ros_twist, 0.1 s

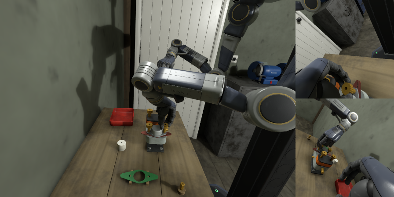R 396 -258 222, 16 27 -95, 48 82 31, 29, tips 15 25 124, 24 69 125, 6 68 125, -10 41 66, -21 39 60. L 428 38 115, 0 0 -100, 70 72 1, 18, tips 15 -30 124, 24 -64 125, 7 -64 125, -10 -40 63, -21 -39 57. Base. Camera 534 518 430, -6 -92 -39, -100 4 6

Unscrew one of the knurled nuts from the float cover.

right_twist: {linear: {x: -0.003, y: 0.003, z: 0.002}, angular: {x: 0.00, y: 0.00, z: 0.00}}
right_gripper: {position: 0.029}
right_thumb: {thumb_x: 0.000, thumb_y: 0.000, thumb_z: 0.000}
right_index: {index_x: 0.000, index_y: 0.000, index_z: 0.000}
right_middle: {middle_x: 0.000, middle_y: 0.000, middle_z: 0.000}
right_ring: {ring_x: 0.000, ring_y: 0.000, ring_z: 0.000}
right_little: {little_x: 0.000, little_y: 0.000, little_z: 0.000}
left_twist: {linear: {x: 0.000, y: 0.000, z: 0.000}, angular: {x: 0.00, y: 0.00, z: 2.07}}
left_gripper: {position: 0.003}
left_thumb: {thumb_x: 0.000, thumb_y: 0.000, thumb_z: 0.000}
left_index: {index_x: 0.000, index_y: 0.000, index_z: 0.000}
left_middle: {middle_x: 0.000, middle_y: 0.000, middle_z: 0.000}
left_ring: {ring_x: 0.000, ring_y: 0.001, ring_z: -0.014}
left_little: {little_x: 0.000, little_y: 0.000, little_z: 0.000}
cmd_vel: {linear: {x: 0.000, y: 0.000}, angular: {z: 0.00}}
